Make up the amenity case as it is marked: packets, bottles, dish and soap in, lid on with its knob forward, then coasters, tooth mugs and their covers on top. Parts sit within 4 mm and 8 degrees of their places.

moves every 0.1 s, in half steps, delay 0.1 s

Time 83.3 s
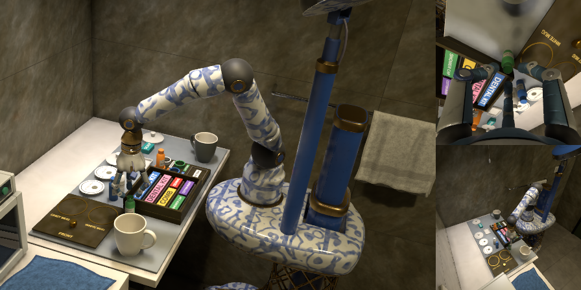C529 R456717545500600500404500529038t500473646i523514646m477513646e526613544

R502530504t500502500i499499500m502499500e491508489
R500534504500500502500i498498499m503498499e489510487
R500528502t500505499i493496498m507496498
R502516502t500501500i500500501m501500500
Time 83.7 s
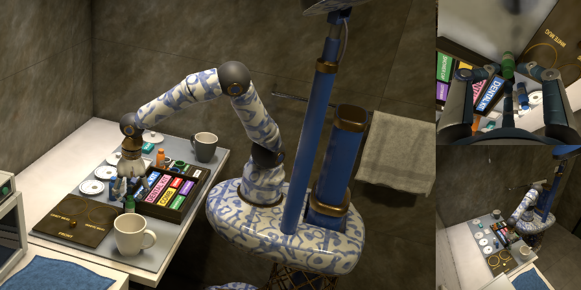C529 R456723546499600499404499529034t500475646i522513646m479512646e524614542

Rt500503499i497498499m503498499
Rt500498501i502501502m497502502
Rt500501501i499500501m500500501
Rt500506501i495497501m505497501
R500500500t500502500i498499500m501499500
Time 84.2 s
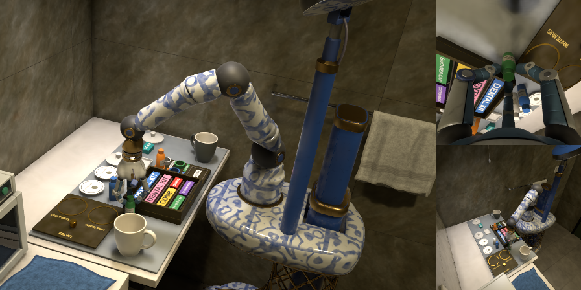C529 R456724546499600499404499529031t500476646i520512647m480512646e523615542

Rt500505498i493496497m507496497
Rt500504500i497498500m503498500
Ri497498501m503498501
Rt500499500i501500500m499501500
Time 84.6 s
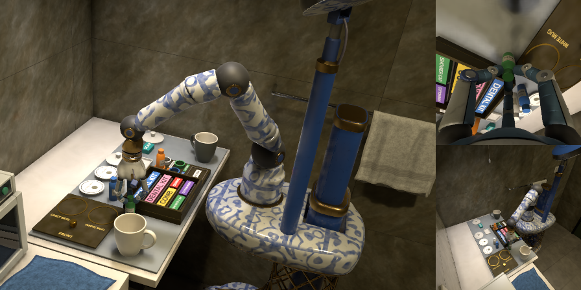C529 R456724546499600499404499529019t500482646i515509646m485508645e523615542

Rt500501498i496497497m504498497
Rt500505497i492495495m508496495
Rt500507497i490495495m509495496
Ri491496496
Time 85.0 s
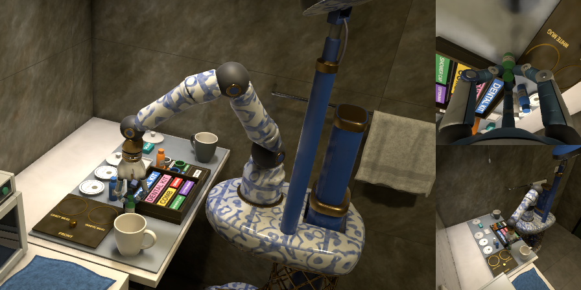C529 R456724546499600499404499529017t500482646i514508645m486508645e523615542

hold
hold
R500476500
R500450500
